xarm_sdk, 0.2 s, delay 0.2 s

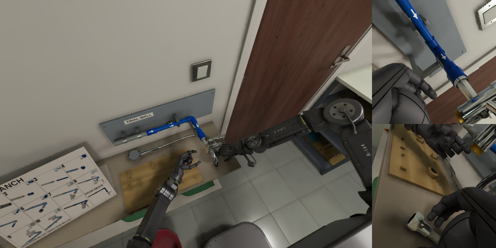R 498 -8 34, 5 17 -98, 51 84 17, 35, tips 13 15 105, 20 63 105, 5 63 105, -8 34 55, -18 33 50. L 519 121 126, -9 -99 14, -100 9 0, 26, tips 13 -13 104, 12 -66 106, 6 -37 62, -9 -34 55, -18 -33 50. Base. Camera 229 274 826, 55 -21 -81, -38 -93 -2
right.set_servo_cartesian([497.5, -8.4, 33.7, 170.0, -2.5, 149.2])
right.set_gripper_position(374)
right.move_thumb(12.6, 15.3, 104.5)
right.move_index(20.0, 63.5, 105.0)
right.move_middle(5.3, 63.4, 104.9)
right.move_ring(-8.3, 33.7, 55.4)
right.move_little(-18.2, 33.0, 50.2)
left.set_servo_cartesian([518.6, 121.4, 126.3, 0.2, -81.9, 84.5])
left.set_gripper_position(271)
left.move_thumb(12.7, -12.8, 104.4)
left.move_index(12.2, -65.6, 105.7)
left.move_middle(5.7, -36.6, 62.4)
left.move_ring(-8.5, -33.6, 55.1)
left.move_little(-18.2, -32.8, 50.2)
base.move(0.0, 0.0, 0.0)

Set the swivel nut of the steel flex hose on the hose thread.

right.set_servo_cartesian([506.2, 4.0, 17.8, 170.0, -2.5, 149.5])
right.set_gripper_position(317)
right.move_thumb(12.6, 19.3, 104.5)
right.move_index(20.0, 60.5, 105.0)
right.move_middle(5.3, 60.3, 104.8)
right.move_ring(-8.3, 33.8, 55.0)
right.move_little(-17.9, 33.0, 49.8)
left.set_servo_cartesian([519.2, 121.4, 126.4, 0.3, -81.9, 84.4])
left.set_gripper_position(273)
left.move_thumb(12.4, -12.8, 104.4)
left.move_middle(5.7, -36.6, 62.0)
left.move_ring(-8.6, -33.7, 55.2)
left.move_little(-18.0, -32.8, 50.3)
base.move(0.0, 0.1, 0.0)
